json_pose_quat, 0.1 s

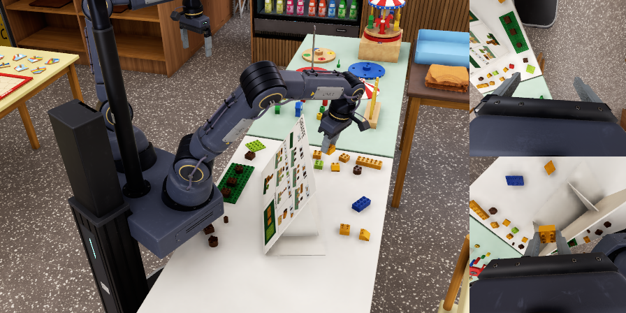R 420 -411 284, 0 22 -98, -100 1 0, 31. L 416 161 457, 0 0 -100, 0 100 0, 110. Base. Camera -621 -1061 1118, 57 58 -58, 69 -72 -5
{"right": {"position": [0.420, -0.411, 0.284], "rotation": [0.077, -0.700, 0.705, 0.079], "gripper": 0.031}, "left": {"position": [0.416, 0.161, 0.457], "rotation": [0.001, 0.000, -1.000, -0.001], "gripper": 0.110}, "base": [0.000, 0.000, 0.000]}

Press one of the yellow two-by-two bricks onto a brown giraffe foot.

{"right": {"position": [0.401, -0.368, 0.307], "rotation": [0.080, -0.715, 0.689, 0.082], "gripper": 0.021}, "left": {"rotation": [0.000, 0.000, -1.000, 0.000]}}
